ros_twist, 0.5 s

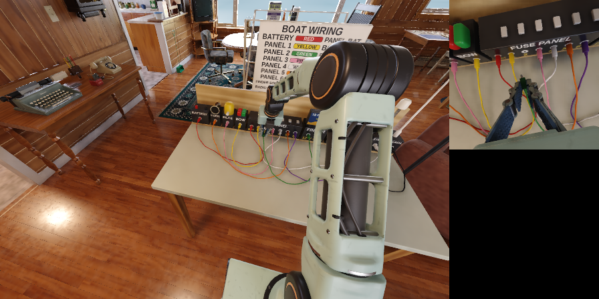R 673 120 97, 36 5 -93, 12 -99 0, 13. Base. Camera -2 155 638, 68 17 -72, 24 -97 0

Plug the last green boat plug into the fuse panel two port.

twist: {linear: {x: 0.060, y: -0.008, z: -0.049}, angular: {x: -0.01, y: 0.01, z: -0.20}}
gripper: {position: 0.008}
cmd_vel: {linear: {x: 0.000, y: 0.000}, angular: {z: 0.000}}
